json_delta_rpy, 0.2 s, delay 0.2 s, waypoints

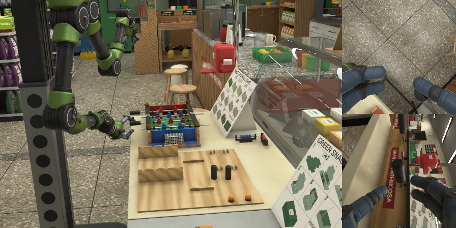R 274 107 870, 61 78 -11, 3 11 99, 34, tips 0 -26 145, 12 25 147, -12 26 146. L 266 705 1168, -22 26 -94, 76 65 0, 36, tips 0 27 129, 12 -26 130, -12 -26 131. Base. Camera 340 -1879 1559, 6 95 -31, 100 -8 -4

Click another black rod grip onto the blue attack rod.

{"right": {"position": {"x": 43.0, "y": -112.1, "z": 32.4}, "rotation": {"roll": -9.5, "pitch": 18.9, "yaw": -29.6}, "grip": 0.29, "thumb": {"thumb_x": 0.0, "thumb_y": -1.6, "thumb_z": 0.0}, "index": {"index_x": 0.0, "index_y": 0.1, "index_z": -0.2}, "middle": {"middle_x": 0.0, "middle_y": 0.8, "middle_z": -0.1}}, "left": {"position": {"x": 0.7, "y": 0.2, "z": -0.3}, "grip": 0.28, "thumb": {"thumb_x": 0.0, "thumb_y": 0.0, "thumb_z": -0.1}, "index": {"index_x": 0.0, "index_y": -0.1, "index_z": -0.1}, "middle": {"middle_x": 0.0, "middle_y": 0.0, "middle_z": -0.7}}, "base": {"forward": 0.6, "left": -0.1, "turn_left": 0.0}}
